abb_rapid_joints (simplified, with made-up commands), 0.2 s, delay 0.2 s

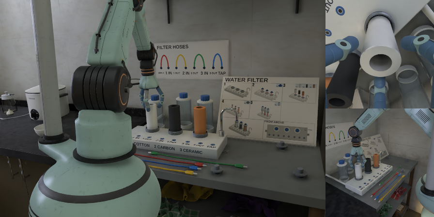R joints -37 39 90 -4 47 9, 445 338 166, 2 0 -100, 86 51 2, 62, tips 0 -39 146, 34 20 147, -34 20 146. Torso joints 318. Base. Camera -372 -605 495, 66 70 -27, 71 -70 -6
MoveAbsJ [-37.3,38.5,90.0,-4.3,47.1,9.4], v10, fine, tool0;
g_MoveTo 62.1;
Set_thumb [0.0,-39.0,146.1];
Set_index [33.8,19.7,146.5];
Set_middle [-33.8,19.5,146.5];
Set_torso [318.4];
Set_base [0.0,0.0,0.0];

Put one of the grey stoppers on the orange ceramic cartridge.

MoveAbsJ [-37.4,37.3,89.8,-4.2,48.6,9.3], v80, fine, tool0;
g_MoveTo 63.1;
Set_thumb [0.0,-39.4,146.1];
Set_index [34.4,19.9,146.5];
Set_middle [-34.2,19.6,146.4];
Set_base [0.0,-0.1,0.0];
